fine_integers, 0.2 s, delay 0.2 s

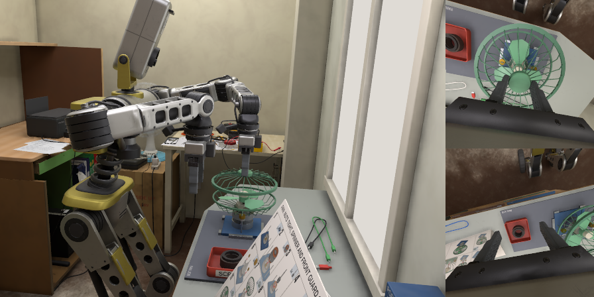R 337 -269 230, 0 0 -100, -5 100 0, 80. L 445 -39 207, 0 1 -100, -5 100 0, 45. Base. Camera 544 -1234 579, -14 96 -25, 99 16 4
33706,-26854,23038,772,-31388,-17,8022,44491,-3873,20708,-838,31378,79,4469,0,0,0

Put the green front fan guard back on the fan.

33706,-26819,23026,768,-31378,6,8022,44563,-4254,20488,-835,31347,22,3483,0,-2,-4
